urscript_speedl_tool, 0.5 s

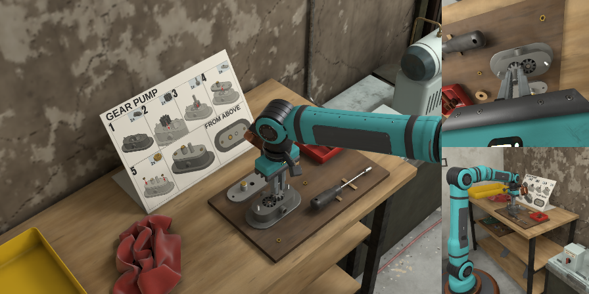R 72 1100 1004, 0 100 0, -77 0 -64, 12. Camera 1190, -5 69 73, 100 7 0

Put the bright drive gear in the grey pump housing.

speedl(in_tool([0.001, -0.001, 0.017, 0.00, 0.00, 0.00]), a=5)
rq_move(254)
